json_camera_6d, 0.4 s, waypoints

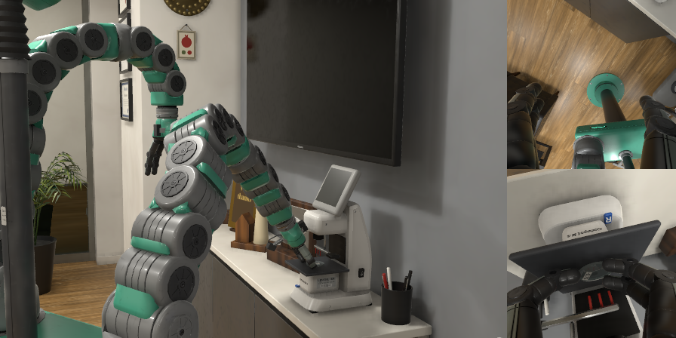R 165 276 1640, 47 79 39, -27 -29 92, 25, tips 0 -22 129, 12 21 131, -12 20 130. L -234 9 1528, -1 99 12, 74 8 -67, 126, tips 0 75 145, 12 -74 147, -12 -74 147. Camera 595, 1 -99 -12
{"right": {"position": [0.165, 0.276, 1.640], "rotation": [-0.837, 0.541, -0.082, -0.275, -0.285, 0.918], "gripper": 0.025, "thumb": [0.000, -0.022, 0.129], "index": [0.012, 0.021, 0.131], "middle": [-0.012, 0.020, 0.130]}, "left": {"position": [-0.234, 0.009, 1.528], "rotation": [0.671, -0.084, 0.736, 0.741, 0.085, -0.666], "gripper": 0.126, "thumb": [0.000, 0.075, 0.145], "index": [0.012, -0.074, 0.147], "middle": [-0.012, -0.074, 0.147]}}

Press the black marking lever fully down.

{"right": {"position": [0.160, 0.245, 1.601], "rotation": [-0.806, 0.549, -0.220, -0.402, -0.235, 0.885], "gripper": 0.038, "thumb": [0.000, -0.030, 0.130], "index": [0.012, 0.030, 0.131], "middle": [-0.012, 0.029, 0.131]}, "left": {"position": [-0.234, 0.009, 1.528], "rotation": [0.671, -0.084, 0.736, 0.741, 0.085, -0.666], "gripper": 0.126, "thumb": [0.000, 0.075, 0.145], "index": [0.012, -0.074, 0.147], "middle": [-0.012, -0.074, 0.147]}}
